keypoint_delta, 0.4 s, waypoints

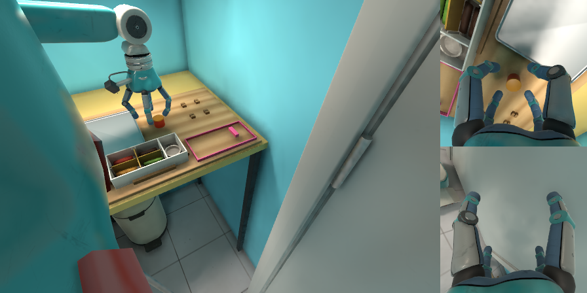R 316 547 -297, 47 66 58, 86 -20 -47, 126, tips 0 -73 123, 72 0 123, 0 72 123, -72 0 123. L -195 311 468, -3 100 -7, -96 -5 -26, 63, tips 0 38 123, 38 0 124, 0 -38 123, -38 0 124. Base. Head 52 43. Camera 1236, 0 68 73, 100 0 0

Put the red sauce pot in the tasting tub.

R500500500m500500500 L500527501497499500505499503t500500500i500500500m500500500r500500500 B500500500 E500499
